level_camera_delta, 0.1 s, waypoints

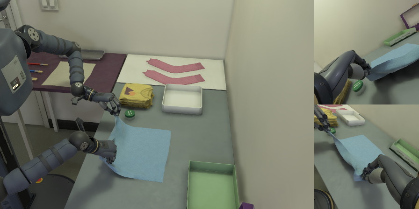R -209 961 908, -13 95 28, 93 3 36, 0, tips 14 37 126, 22 51 126, 4 52 128, -13 47 122, -28 49 109. L -191 940 1165, 56 79 -24, -80 59 9, 0, tips 15 -39 125, 22 -50 126, 4 -49 126, -13 -47 122, -28 -49 110. Base. Camera 1042, 1 60 80, 100 -1 0

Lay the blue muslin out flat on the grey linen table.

R488506502496494509500t503528489i497487494m501489494r500500500l500500500 L484515503499500495500t502479492i498511496m501505498r500499500l500499500 B500500500
